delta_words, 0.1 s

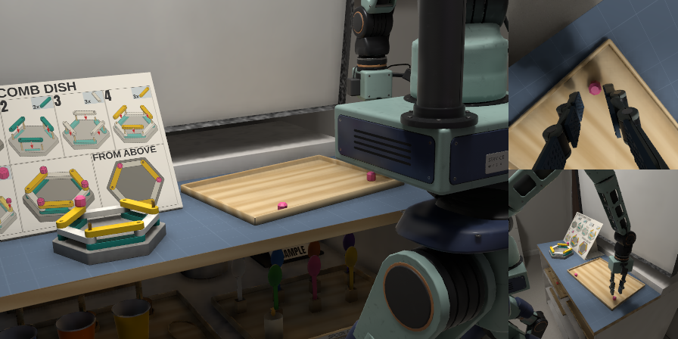R 244 345 1411, 0 100 1, 15 1 -99, 30. Base. Camera 416, -1 26 97, 100 4 0

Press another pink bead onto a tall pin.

R down 12 near 2 tipaway 0
